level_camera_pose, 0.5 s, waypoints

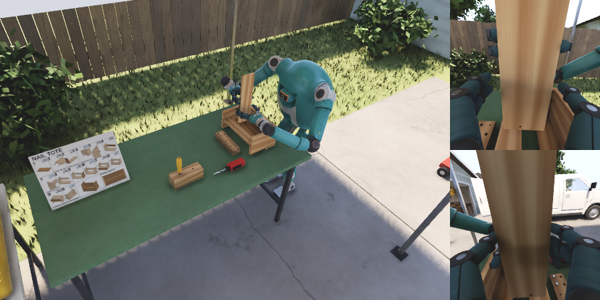R 179 1050 1598, 51 -1 -86, -86 1 -51, 79, tips 0 -51 146, 12 45 146, -12 45 147. L 188 1113 1583, -53 -1 85, 85 0 53, 109, tips 0 64 145, 12 -62 147, -12 -62 147. Base. Camera 1359, 3 68 73, 100 -5 0
R545763650551499414414501449079t500500500i500500500m500500500 L547778646447499585585500553109t500500500i500500500m500500500 B500500500

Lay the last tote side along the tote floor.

R545762650551499414414501449064t500526497i500478497m500478497 L557778630447499585585500553110
